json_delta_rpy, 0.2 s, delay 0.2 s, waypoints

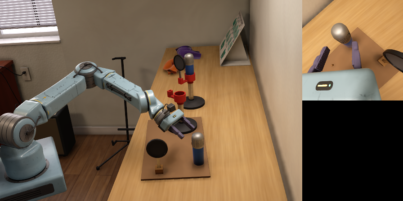R 634 -184 137, 41 -73 -54, -87 -49 0, 62. Base. Camera 167 -1253 851, 29 85 -43, 93 -36 -10

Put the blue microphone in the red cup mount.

{"arm": {"position": {"x": 18.2, "y": -31.7, "z": -22.1}, "rotation": {"roll": 0.5, "pitch": 0.4, "yaw": -0.1}, "grip": 0.85}, "base": {"forward": 0.1, "left": 0.0, "turn_left": -0.1}}
